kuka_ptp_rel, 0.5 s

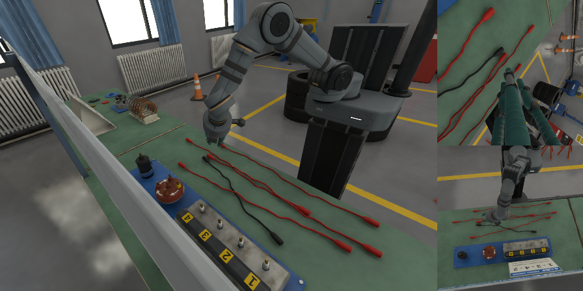R joints -1 27 47 102 -64 55 -4, 470 -309 147, -30 -47 -83, 11 -88 46, 32. Torso joints 806. Base. Camera 938 231 619, -55 -61 -57, -71 70 -7

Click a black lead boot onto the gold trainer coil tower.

PTP_REL {A1 -1.23, A2 -0.28, A3 3.61, A4 5.10, A5 -15.62, A6 -4.93, A7 0.36}
